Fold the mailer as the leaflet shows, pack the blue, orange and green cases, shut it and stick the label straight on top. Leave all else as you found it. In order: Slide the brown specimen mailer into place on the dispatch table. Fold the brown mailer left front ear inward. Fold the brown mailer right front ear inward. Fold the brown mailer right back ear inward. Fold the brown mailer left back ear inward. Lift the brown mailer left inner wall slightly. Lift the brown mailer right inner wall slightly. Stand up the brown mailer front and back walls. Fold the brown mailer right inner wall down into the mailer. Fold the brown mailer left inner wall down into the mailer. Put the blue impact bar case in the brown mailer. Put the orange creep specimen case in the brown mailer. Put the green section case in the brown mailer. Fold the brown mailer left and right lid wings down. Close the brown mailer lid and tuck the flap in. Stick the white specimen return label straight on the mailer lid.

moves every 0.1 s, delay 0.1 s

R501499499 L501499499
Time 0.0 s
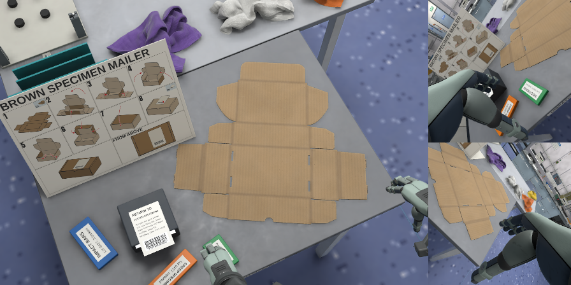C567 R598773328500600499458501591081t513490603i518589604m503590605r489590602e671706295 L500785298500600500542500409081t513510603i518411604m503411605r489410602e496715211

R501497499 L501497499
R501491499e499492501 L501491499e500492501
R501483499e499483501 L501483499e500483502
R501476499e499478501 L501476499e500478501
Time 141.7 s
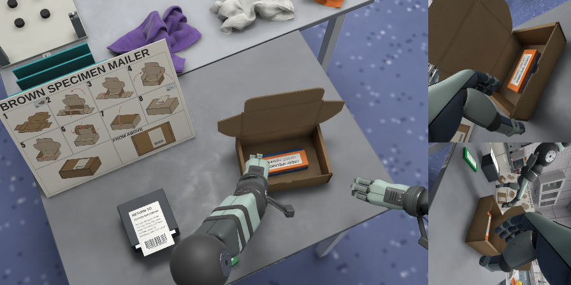C567 R584790341485589543404477515046t513510605i518568605m503569605r490569602e665710293 L520798348501600501474501403072t512503604i518418606m503418605r490419602e486696282

L480502467500518500500
L480501466501518500500
L481501466501519499500
L481501466500519499500
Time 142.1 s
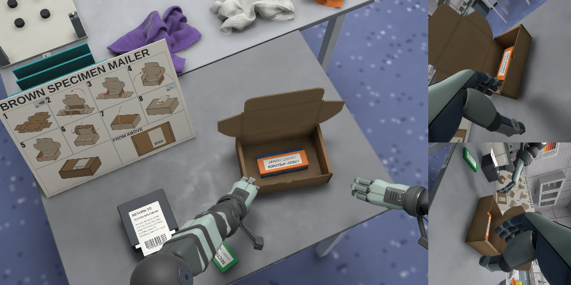C567 R584790341486589543404477515046t513510605i518568605m503569605r490569602e665710293 L513799336501600502452502412072t512503604i518418606m503418605r490419602e476695276

L480502466500519500500
L480502467501519500500
L480502467501519500500
L482502468500517500500
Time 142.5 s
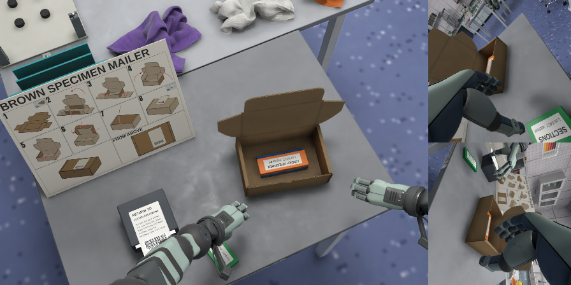C567 R584790341486589543404477515046t513510605i518568605m503569605r490569602e665710293 L503800320503600502427504431072t512503604i518418606m503418605r490419602e463695265

L489501480500511500500
hold
L500500499
hold
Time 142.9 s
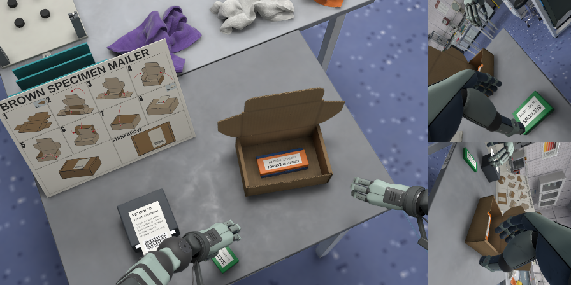C567 R583790341486589543404477515046t513510605i518568605m503569605r490569602e665710293 L499800313503600502419504442072t512503604i518418606m503418605r490419602e460695262

hold
hold
L498517499
L498534500
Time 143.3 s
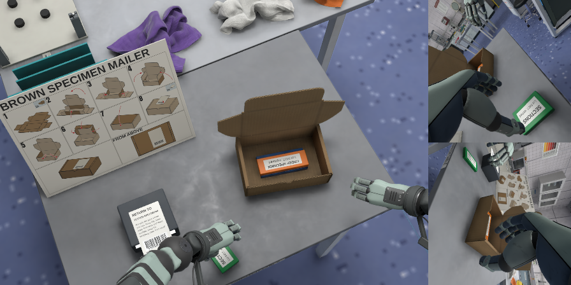C567 R583790341486589543404477515046t513510605i518568605m503569605r490569602e665710293 L499801313503600502419504442072t512503604i518418606m503418605r490419602e460697263

L498542500500499500500
L499540500
L499530499
L500518499t500497500i500501500m500502500r500501500
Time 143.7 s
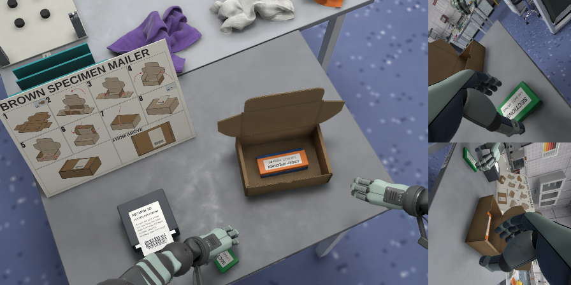C567 R583790342486589543404477515046t513510605i518568605m503569605r490569602e665710293 L499816313503600502419503441072t512503604i518418606m503418605r490419602e459708270

L500510499t500493500i500504500m500505500r500504500
L500505499t500490500i500508500m500508500r500508500
Lt500489500i500510500m500510500r500510500
L500501499t500487501i500511500m500511500r500511500
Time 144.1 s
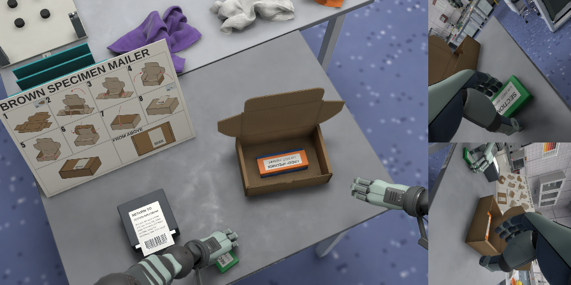C567 R584790341486589543404477515046t513510605i518568605m503569605r490569602e665710293 L499822313503600502419504441064t513499604i518422606m503423605r490422602e458712273

Lt500487501i500510500m500512500r500511500
Lt500495500i500500499m500501500r500504500
Lt501483498i500505499m500501499r500502499
Lt502470494i500512498m500504498r500504499
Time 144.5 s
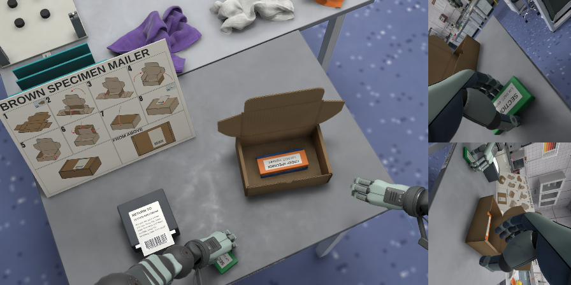C567 R584790341486589543404477515046t513510605i518568605m503569605r490569602e665710293 L499822313503600502419503441049t512494605i518432606m503433606r490433603e459712273

Lt503462490i499518497m500509497
Lm500509498
L501500499t503463489i500521496m500512498r500506499
L501495499t502463489i500521496
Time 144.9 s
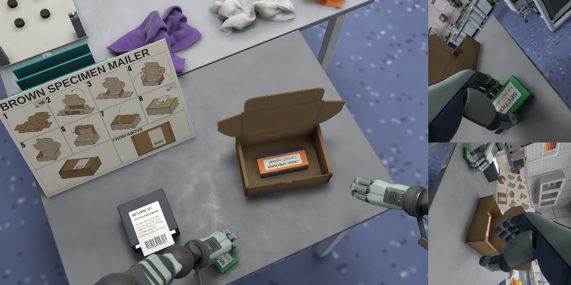C567 R583790341486589543404477515046t513510605i518568605m503569605r490569602e665710293 L499822313502600502419503441046t513490604i517432605m503432605r489432602e459712273

L500488499
L500478499
L500470498e499479485
L500467498
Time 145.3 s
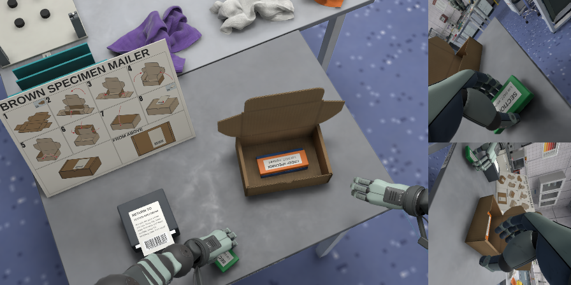C567 R583790341486589543404477515046t513510605i518568605m503569605r490569602e665710293 L499817314503600502419504441046t514490604i517432605m503432605r489433602e459708271

L501468499500499500500t501464490
L503470503500494500500
L506472507499489500500t500465490i500520496r501505500
L511479514499485500500
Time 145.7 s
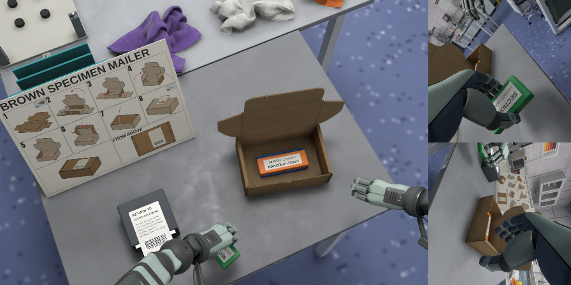C567 R583790341486589543404477515046t513510605i518568605m503569605r490569602e665710293 L499804314503600502422504438046t514490605i517432605m503432605r489433602e460698264

L515487521499483500500t500466491i500519497m501511498
L517494525500481500500
L518497526500481501500t500467491i500518497
L518499525500482501500
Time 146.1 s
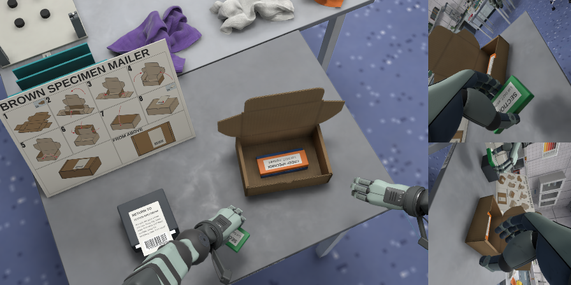C567 R583790341486589543404477515046t513510605i518568605m503569605r490569602e665710293 L505798323502600502439503421046t513490604i517432605m503432605r489432602e466693266

L518499525500482500500
L517499525500481500500
L517499525499481500500
L517498525499481500500
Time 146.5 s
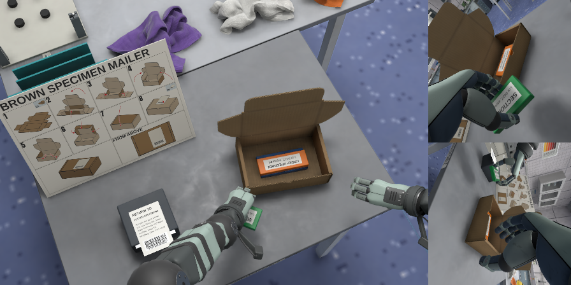C567 R584790341486589543404477515046t513510605i518568605m503569605r490569602e665710293 L513798334501600502463502407046t512490604i518432605m503432605r490432602e479692275

L517499524500481500500
L517499524500481500500
L518499525500481500500
L517498526500481500500
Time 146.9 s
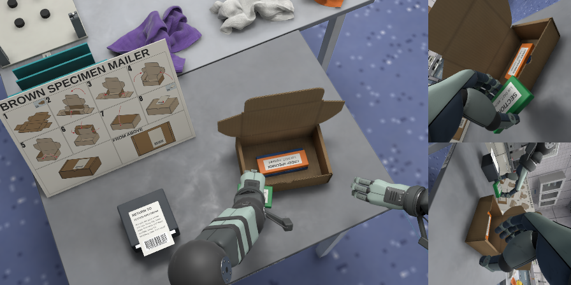C567 R584790341486589543404477515046t513510605i518568605m503569605r490569602e665710293 L521798345500600501490501401046t512490604i518432605m503432605r490432602e493694282

L517499525500482500500
L516499524500488500500
L517499524500494500500
L516499525500497500500
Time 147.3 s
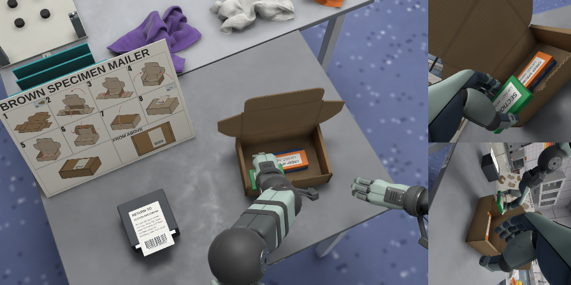C567 R584790341486589543404477515046t513510605i518568605m503569605r490569602e665710293 L530797358500600500515500401046t512490604i518432605m503432605r490432602e509701289

L516500525
L516503524
L515508522
L511517517e510532511
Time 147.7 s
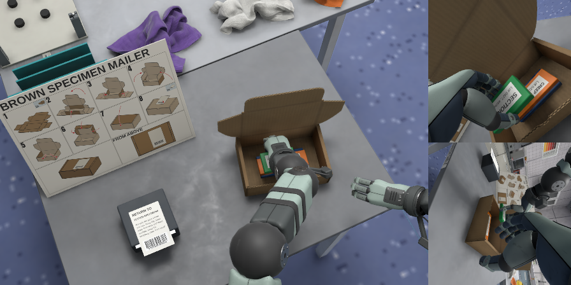C567 R584790341486589543404477515046t513510605i518568605m503569605r490569602e665710293 L536798368500600500516500401046t512490604i518432605m503432605r490432602e515707291

L507524511e505534511
L502529504e502531509
L500528500e502527507
L499521498
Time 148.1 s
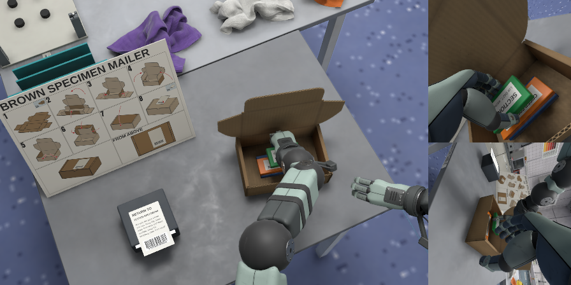C567 R584790341486589543404477515046t513510605i518568605m503569605r490569602e665709293 L540808373500600500516500401046t512490604i518432605m503432605r490432602e518720296

L499512499t500475495i500514498m500508498r500504499
L499505498t500491500i500505500m500503500r500501500
Lt500501500i500499500m500499500r500499500
hold
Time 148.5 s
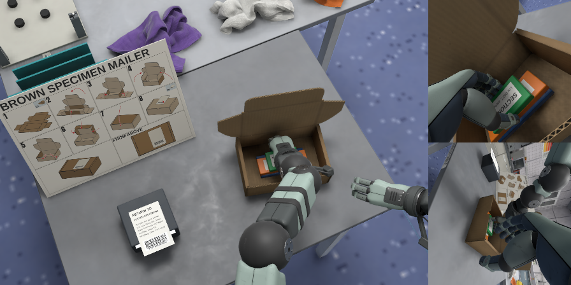C567 R584790341486589543404477515046t513510605i518568605m503569605r490569602e665709293 L540814373500600501516500401047t512491605i518432605m503432605r489432602e518725297

Li500499500m500499500r500499500
Lt500500499i500499500m500499500r500499500
Lt500502500i500497500m500497500r500497500
Lt500507500i500493500m500493500r500494500
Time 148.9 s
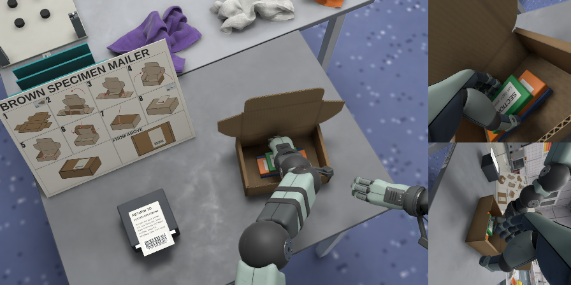C567 R584790341486589543404477515046t513510605i518568605m503569605r490569602e665710293 L540815373500600500516500401050t512493604i518430605m503430605r489431602e518725297

Lt500508500i500490500m500490500r500491500
L499499499t500508500i500490500m500490500r500490500
Lt500504500i500495500m500495500r500494500
Li500499500m500499500
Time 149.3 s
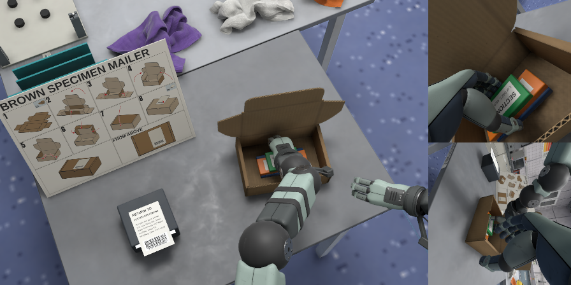C567 R584790341486589543404477515046t513510605i518568605m503569605r490569602e665710293 L540815373500600500516500401067t512500604i518420605m503421605r489422603e518725297

Li500502500
hold
Lt500499500
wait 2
L500496499
L500490499
L500474498
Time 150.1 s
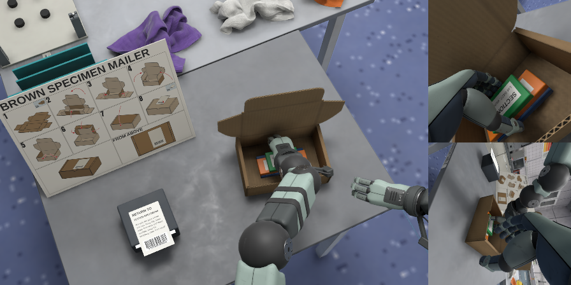C567 R584790341486589543404477515046t513510605i518568605m503569605r490569602e665710293 L540815373500600500516500401069t512501604i518420605m503420605r489419603e518725297

L497459497
L485459492
L474469485500502500500t500498500i500502500m500501500r500501500
L469480476503511503500t500494500i500505500m500505500r500504500
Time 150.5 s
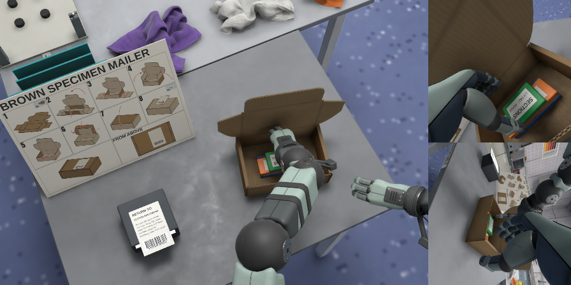C567 R584790341485589543404477515046t513510605i518568605m503569605r490569602e665710293 L536799371500600500516500401069t512501604i518420605m503420605r489419602e512709293

L470487468507520506500t500491500i500508500m500508500r500508500
L471490463509525506500t500495500i500505500m500510500r500510500
L471491462509526506500t500495500i500505500m500505500r500504500
L470491461509526507500t500499500i500501500r500504500
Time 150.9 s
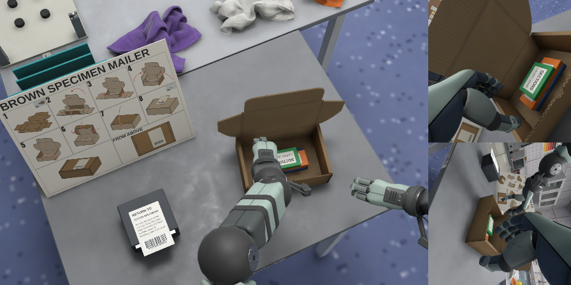C567 R584790341486589543404477515046t513510605i518568605m503569605r490569602e665710293 L525794361495599510491509401055t512494604i518427605m503427606r489426602e500698287

L471491462508526507500t501490500i500505500m500501500
L471491463508526507500t500499500i500501500m500502500r500501500
L470491463508526506500t500497500i500502500r500501500
L470491463509527506500t500502500
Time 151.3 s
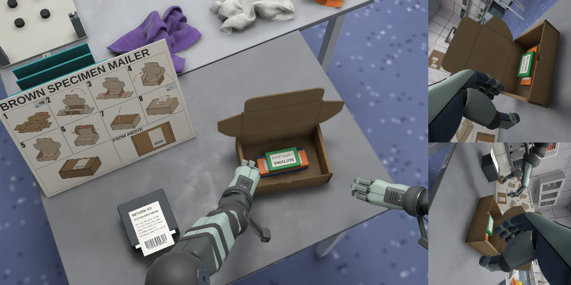C567 R584790341485589543404477515046t513510605i518568605m503569605r490569602e665710293 L510789344491596527450519416046t513489604i518431605m503430606r489430603e476691271

L470491463509527507500i500501500e454505463
L470491464509526507500
L473492466509525506500
L484495479506516504500
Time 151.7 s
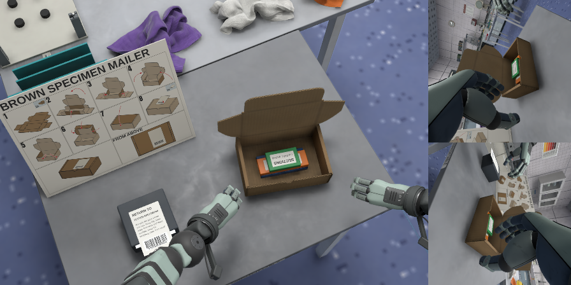C567 R583790341486589543404477515046t513510605i518568605m503569605r490569602e665710293 L499786331495591540424523440046t513490604i518431605m503431606r489430603e461692259

L494498492
hold
hold
hold
